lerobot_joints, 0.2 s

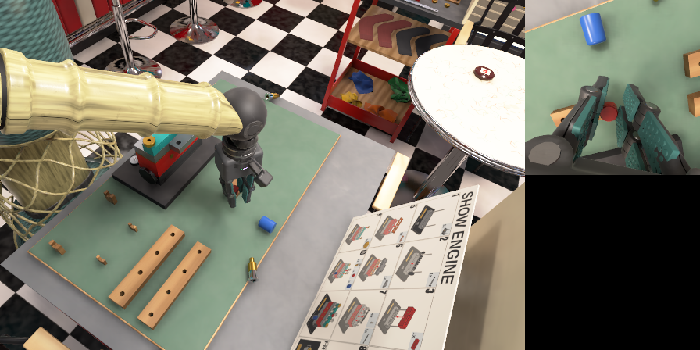R joints 122 13 54 95 121 63 95, 735 74 85, 1 0 -100, -50 -86 0, 21. Torso joints 559. Base. Camera 970 -282 724, -27 54 -80, 82 56 10
{"j1.pos": 121.7, "j2.pos": 12.8, "j3.pos": 54.0, "j4.pos": 95.5, "j5.pos": 121.4, "j6.pos": 62.8, "j7.pos": 95.2, "grip.pos": 19, "t1.pos": 558.7, "forward.pos": 0.0, "left.pos": 0.0, "turn_left.pos": 0.0}

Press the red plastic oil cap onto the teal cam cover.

{"j1.pos": 125.4, "j2.pos": 14.1, "j3.pos": 55.7, "j4.pos": 99.5, "j5.pos": 123.1, "j6.pos": 64.4, "j7.pos": 96.5, "grip.pos": 0, "t1.pos": 558.6, "forward.pos": 0.0, "left.pos": 0.1, "turn_left.pos": 0.0}
